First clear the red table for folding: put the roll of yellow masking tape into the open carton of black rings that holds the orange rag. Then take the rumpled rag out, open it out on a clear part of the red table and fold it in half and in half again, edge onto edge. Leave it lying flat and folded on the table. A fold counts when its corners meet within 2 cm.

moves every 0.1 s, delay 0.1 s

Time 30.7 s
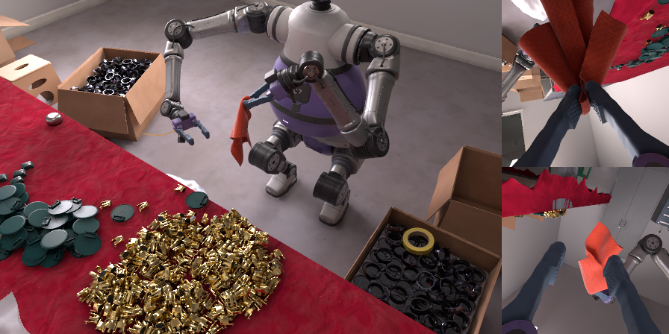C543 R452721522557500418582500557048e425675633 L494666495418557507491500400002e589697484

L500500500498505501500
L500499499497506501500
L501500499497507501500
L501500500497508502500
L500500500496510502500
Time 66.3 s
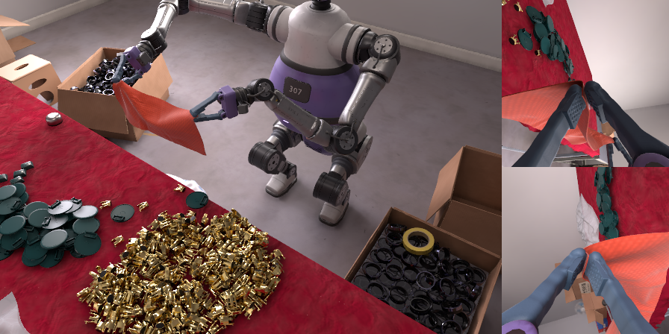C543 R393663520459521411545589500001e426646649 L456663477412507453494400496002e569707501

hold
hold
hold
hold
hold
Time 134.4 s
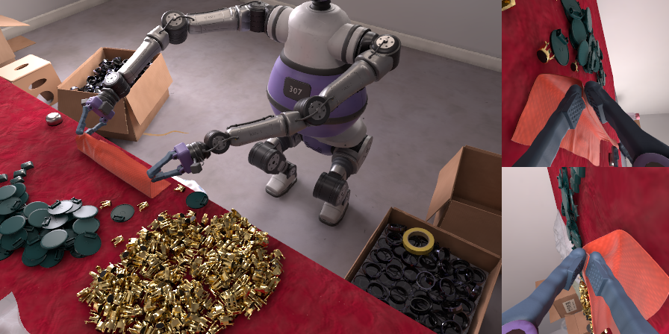C543 R361700502460534415550586511001e426655612 L426699453414524454479403489002e549687506

R516516513505500497500 L514519510505500491500
R514516512504500498500 L512519509504501493500
R509512508503500499500 L508515506503501495500
R505509505502499499500 L504510503502500497500
R503504502 L502505502501500498500
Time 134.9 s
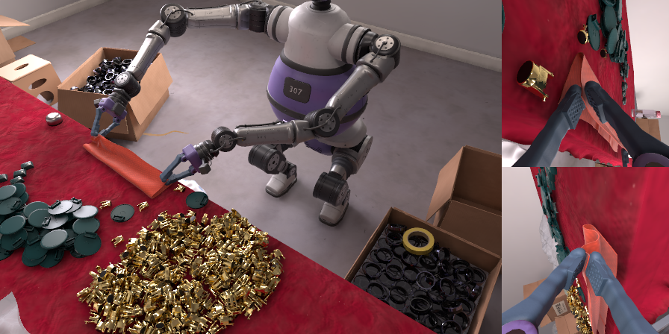C543 R367706507461540417552584516001e425654618 L431708457418537457468407483002e554693504

hold
hold
hold
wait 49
R500499500500500500511 L500498500500500500511
R500498500 L500497500
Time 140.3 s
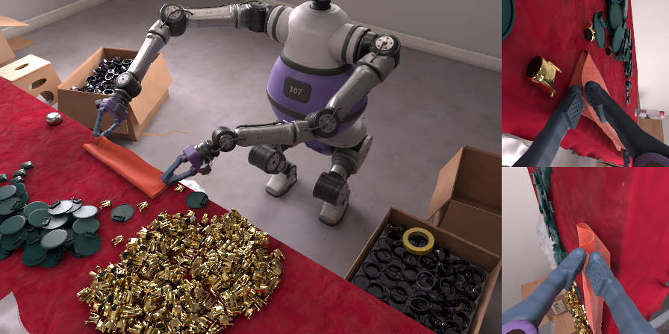C543 R368707508462540417552584516002e424654619 L432709458418538457467407482002e554693504

R501497501 L501497500
R501497502 L502497501
R502499504501501500500 L504499503500500499500
R505500507501500499500 L507500505501500498500
R508499512501500499500 L511500509
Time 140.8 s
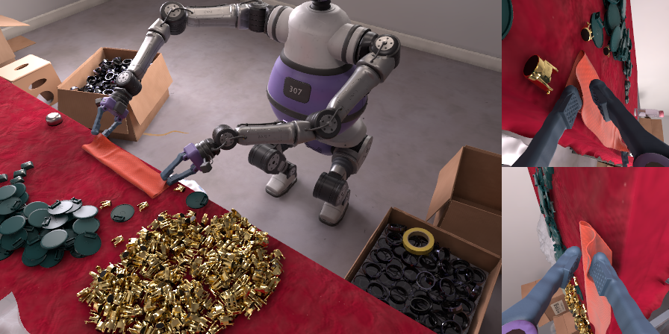C543 R369706510461541417553583517013e424652621 L433707459419539457465408482013e556694503

R510500516501500499505 L514500512501500498505
R510498516501500499500 L516498512501499498500
R508495514501501498514 L516495511501500498511
R505488510495509489500 L523486508
R501482505489518478509 L532479505500500500507
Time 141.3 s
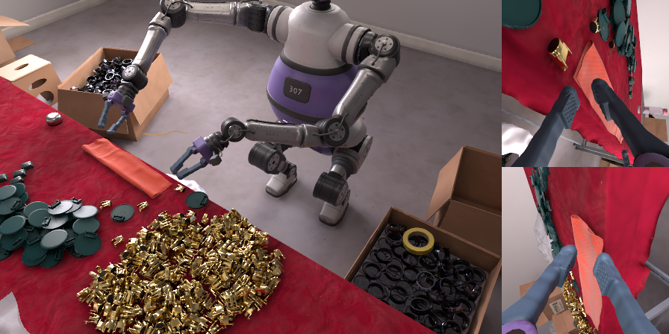C543 R373704517461543419557581516028e424648630 L441705465420542458463409480024e565701499

R497483499487522474500 L536475502
R494487493487522474506 L538476500500500500503
R490495488487522473500 L540479495
R487499484487523473505 L542481491500500501503
R486502481487523474500 L543483488500500502500
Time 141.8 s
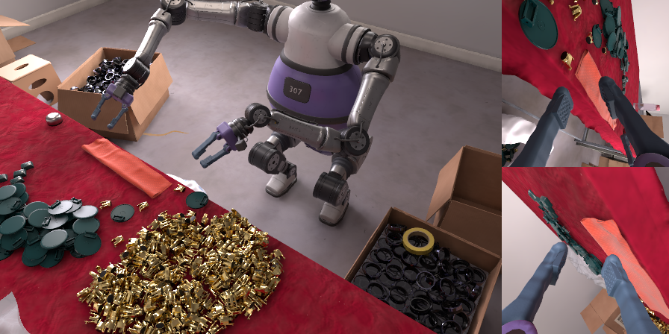C543 R370698514451546426586541469047e424648624 L463693465420541457463409481036e582704491

R486503482487522475500 L544484486499500502500
R489503486489517480500 L545483485499500502500
R492501490493512486500 L543484486499500501504
R496500495496507493500 L534487489499500501500
R499500498499502498503 L523491492
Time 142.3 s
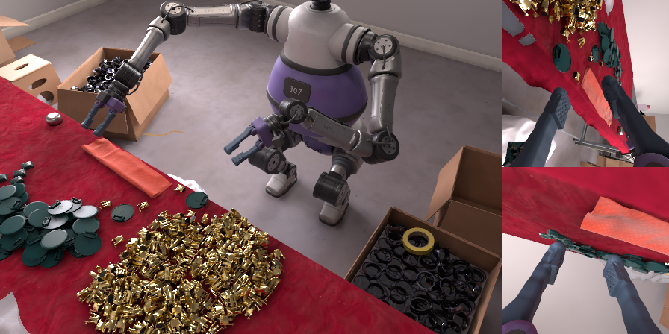C543 R364699506447553434578500437048e426651613 L487684458419538456466408482040e603703485

L511496495
L503499498
hold
hold
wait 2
R499506500
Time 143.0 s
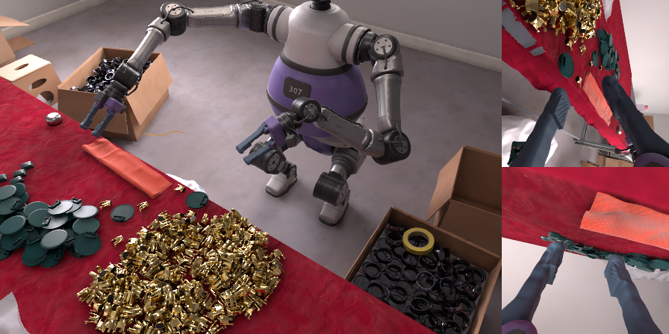C543 R364699506447553434578500437051e426651613 L491683456418538456467407482040e606702484

R499512500
R498518499 L500500500
R498520499500501500500
R499518500
R500513500500500500493
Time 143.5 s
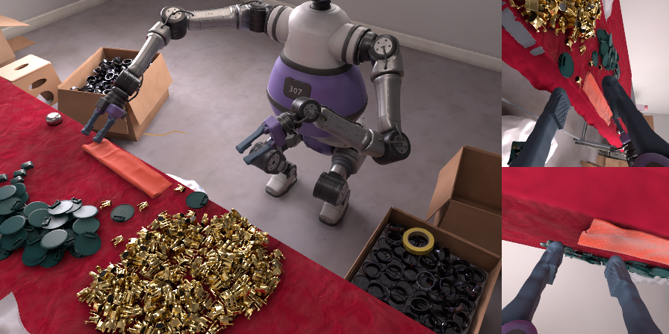C543 R363708506446553435577500436051e426655611 L491683456418538456467407482040e606702484

R500509500
R499507500
hold
hold
hold
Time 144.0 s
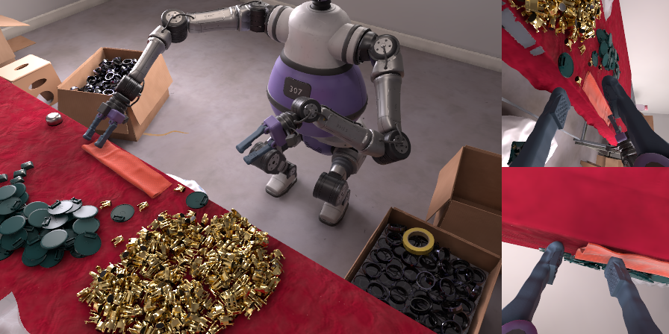C543 R363710506446553434577499436051e426657611 L491682456418538456467407483040e606702484

hold
R499503501501500501484
hold
hold
hold
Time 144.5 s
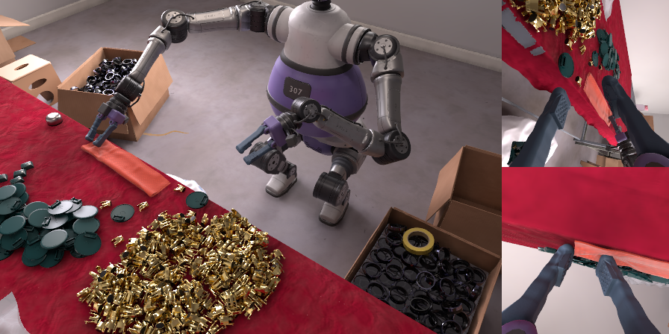C543 R364710505446553434578500437029e426657611 L491683456418538456467407482040e606702484

R498503502501501500490
R498503502501501500490
R499502501500500500494
hold
hold
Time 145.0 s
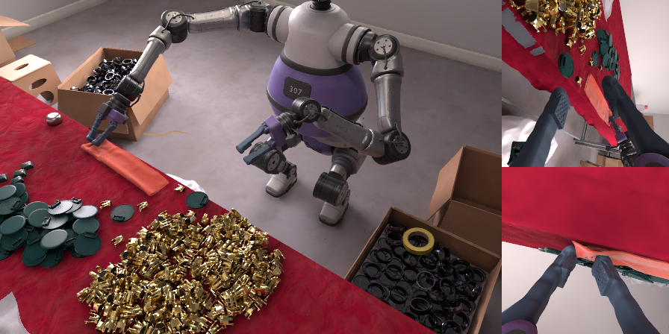C543 R364710505446552434577499437016e426657611 L491683456418538456467407483040e606702484

hold
R499502501501501500493
R499502501501501500493
R499501501500500500495
hold
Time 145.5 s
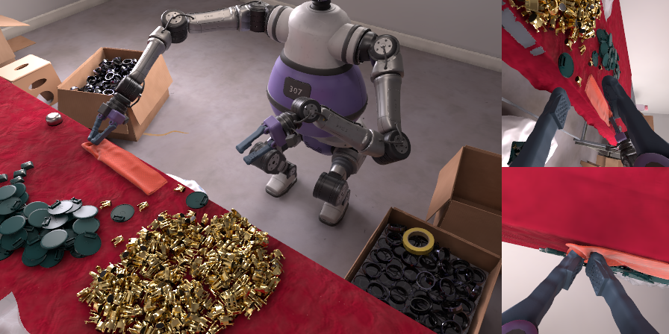C543 R363710506446553435577500436004e426657611 L491683456418538456467407483040e606702484

hold
hold
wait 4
R500499500501500500512
R500497500501500500526
R501494500
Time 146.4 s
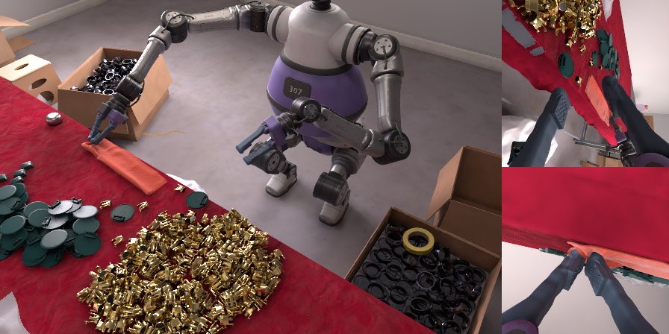C543 R363710506446553435577500436007e426656611 L491683456418538456467407482040e606702484

R500492500
R500490500
R502489499e500491500
R502490498 Le499503502
R502492498
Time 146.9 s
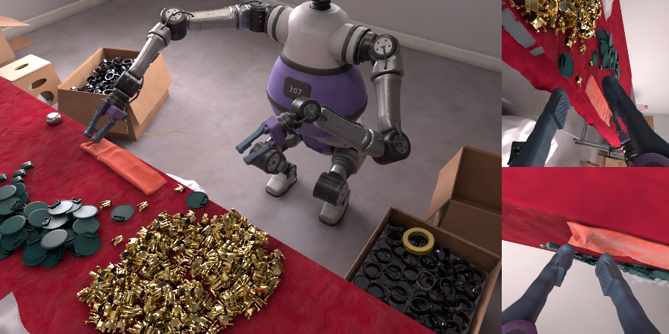C543 R364705506446553435577500436028e426653611 L491682456418538456467407483040e605703485

R501496499
hold
hold
hold
R502507502
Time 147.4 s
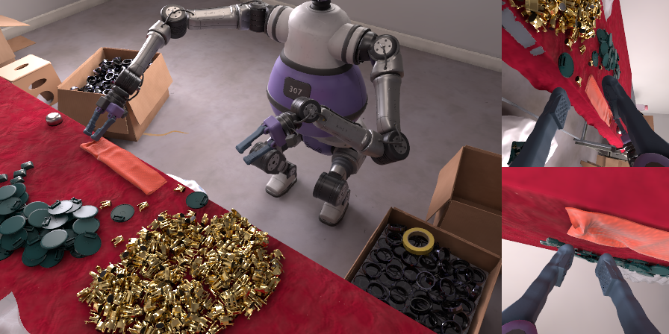C543 R364703505446553435577500436028e426652611 L491683456418538456467407483040e605703485

R503513503
R502514502
R501511500
R501509500
R500507499
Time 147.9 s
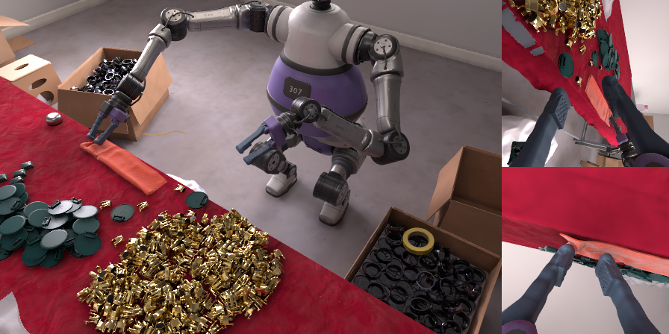C543 R365710506446553435577500436028e426656612 L491683456418538456467407482040e605703485

hold
hold
R500504500
hold
hold
R500504500500500500490
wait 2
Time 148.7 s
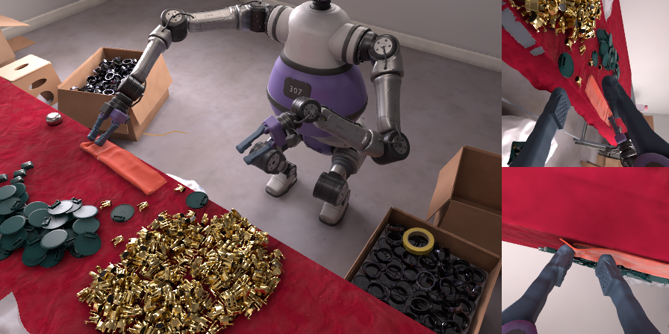C543 R365710506446552434577500436022e426656612 L491683456418538456467407483040e605703485

hold
R500504500501500499494
hold
hold
R500503501
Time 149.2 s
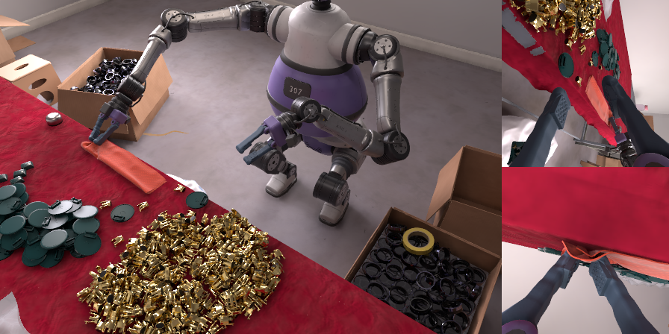C543 R365710506446553434577500436012e426656612 L491683456418538456467407483040e605703485

R500503501500500500494
R500503501500500500494
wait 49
R500502500
hold
hold
hold
hold
R505493496502500502500
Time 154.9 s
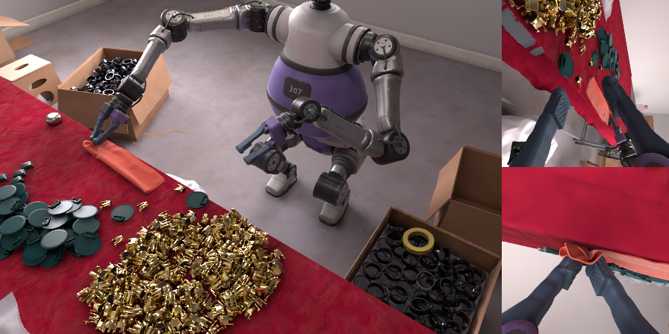C543 R365710506446553434577500436004e426656612 L491683456418538456467407483040e605703485

R511484491504500504500
R515477488505500506500
R516476487506500507500
R517476485506500507500
R520474483507500508500
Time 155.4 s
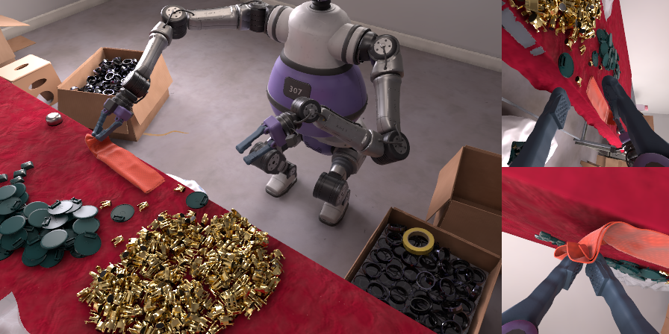C543 R372700500441553439577513437004e428650608 L491683456418538456467407483040e605703485

R521472482507501509500
R522471480508501509500e512481478
R523472479508500509500e515478475
R525473479508500510495e516482475
R525479479509500511500
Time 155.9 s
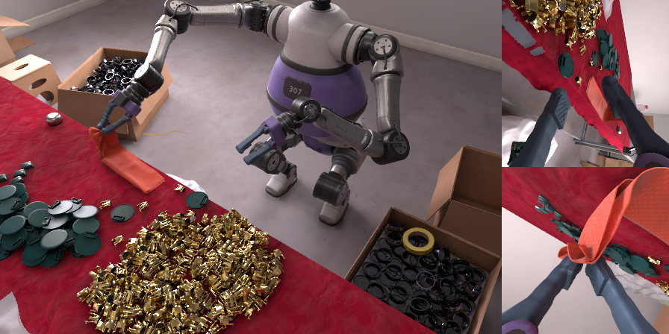C543 R386683489431549447572537441004e434640596 L491683456418538456467407482040e605703485

R525485478509500511500
R525497478509500510500
R526508478509500510500
R525518478509500511500
R525523479508500511500
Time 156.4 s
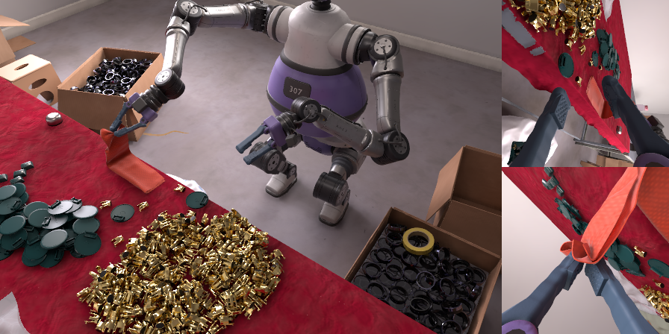C543 R399682478422543454563558448002e446640579 L491683456418538456467407482040e605703485

R524525480508500510500
R523526481508500509500
R522526481507500509500
R520525483507500509500
R519523485506500508500
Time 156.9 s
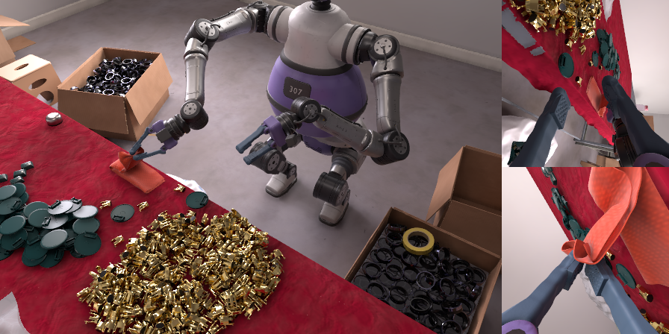C543 R412696467415535460550576458002e461653563 L491683456418538456467407482040e605703485

R517521486506500507500
R514519487505500506500
R511517490504500505500
R507510495
hold
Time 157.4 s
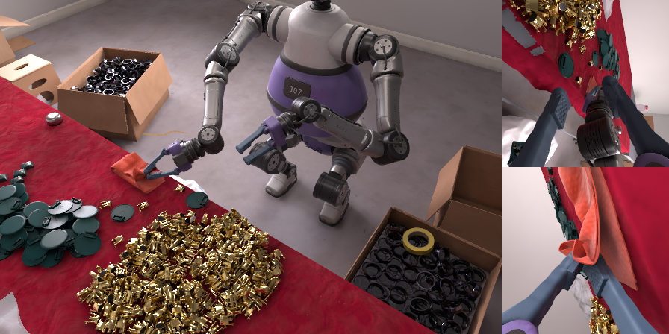C543 R419707460411528464541585466002e476667556 L491683456418538456467407482040e605703485

hold
hold
R499498500500500500512
R498496501500500500527
R497494503
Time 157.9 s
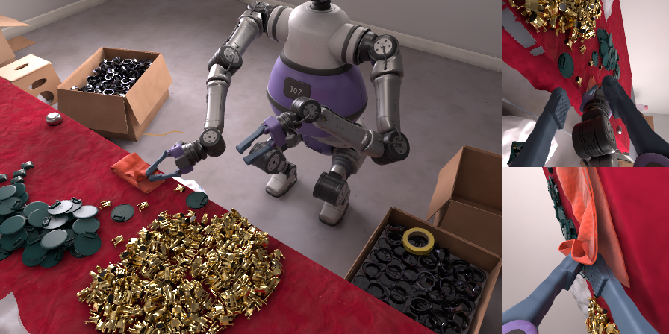C543 R419706460411528463541585466013e475666556 L491683456418538456467407483040e605703485

R497493503500500500539
R496492503
R497495503
R498495502
R501498501
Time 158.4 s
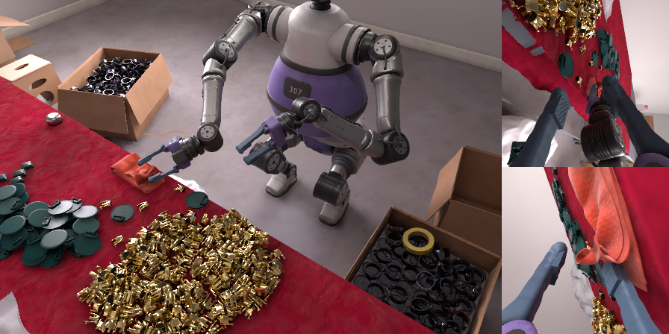C543 R418702462411528463541585466044e471661558 L491683456418538456467407483040e605703485

R505500502
R510500504
R516499507
R521498509
R523497510
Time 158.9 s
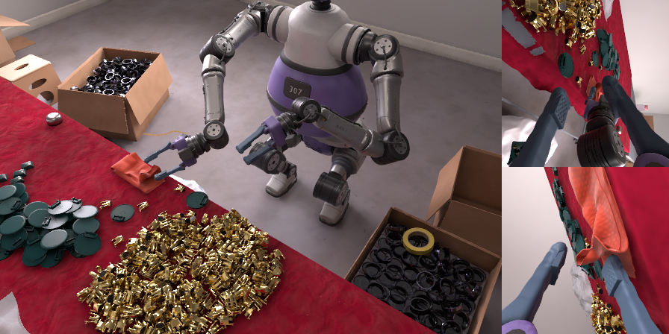C543 R426702465411528463541585466044e469656559 L491683456418538456467407483040e605703485

R523494511
R521485517
R517476524500500499500
R510476524498500497500
R505483520496500495500
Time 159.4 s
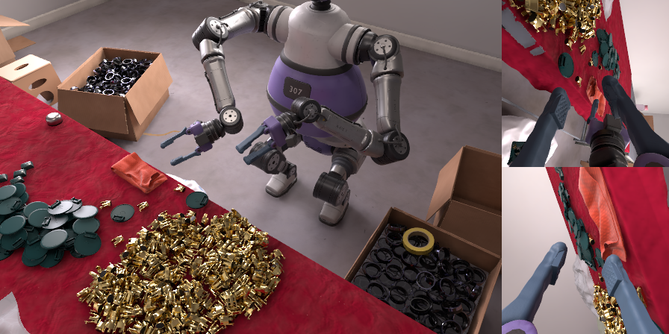C543 R435693475412529462543583465044e462641564 L491683456418538456467407483040e605703485

R498490516493499492500
R492495513490499489503
R489498511489499487500
R489498511490498487504
R490498511490498487500
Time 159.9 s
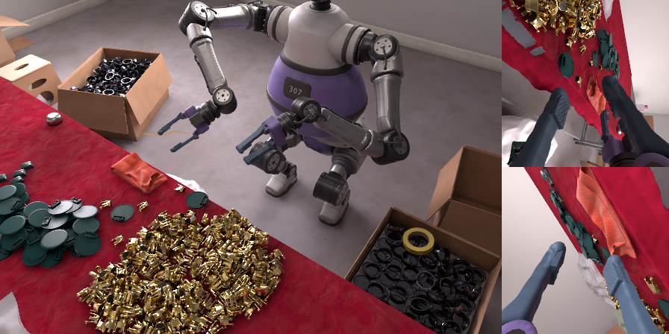C543 R431690483420539454559566453048e450635576 L491683456418538456467407482040e605703485

R490498511489498487500
R490498510489498487500
R490498510490499488500
R492498508492499491500
R495499505494499494503
